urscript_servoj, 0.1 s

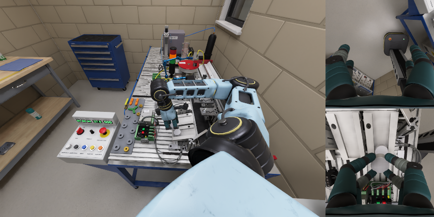R joints 43 80 -47 134 -95 110 100, 297 -328 122, -23 -20 -95, -66 75 0, 16, tips 19 -15 131, 19 17 131, -19 15 130, -19 -14 130. L joints 115 73 -87 116 -70 111 -43, 379 301 304, 0 0 -100, 0 -100 0, 112, tips 19 66 131, 19 -66 131, -19 -66 131, -19 66 131. Torso joints 752. Base. Head -46 46. Camera 109 -58 573, 48 -50 -72, -72 -70 0
servoj([0.7464, 1.3937, -0.8160, 2.3374, -1.6557, 1.9198, 1.7504]) # right
rq_move(219) # right
set_thumb([0.019, -0.015, 0.131]) # right
set_index([0.019, 0.017, 0.131]) # right
set_middle([-0.019, 0.015, 0.130]) # right
set_ring([-0.019, -0.014, 0.130]) # right
servoj([2.0113, 1.2685, -1.5112, 2.0279, -1.2250, 1.9367, -0.7430]) # left
rq_move(0) # left
set_thumb([0.019, 0.066, 0.131]) # left
set_index([0.019, -0.066, 0.131]) # left
set_middle([-0.019, -0.066, 0.131]) # left
set_ring([-0.019, 0.066, 0.131]) # left
set_torso([0.752])
set_base([0.000, 0.000, 0.0000])
set_head([-0.7986, 0.8002])

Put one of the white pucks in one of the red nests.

servoj([0.8087, 1.5766, -0.7108, 2.3122, -1.4943, 1.8689, 1.6284]) # right
rq_move(254) # right
set_thumb([0.018, -0.002, 0.126]) # right
set_index([0.019, -0.003, 0.123]) # right
set_middle([-0.019, -0.002, 0.123]) # right
set_ring([-0.019, 0.002, 0.124]) # right
servoj([2.0128, 1.2704, -1.5100, 2.0316, -1.2229, 1.9373, -0.7406]) # left
set_base([0.000, 0.000, -0.0001])
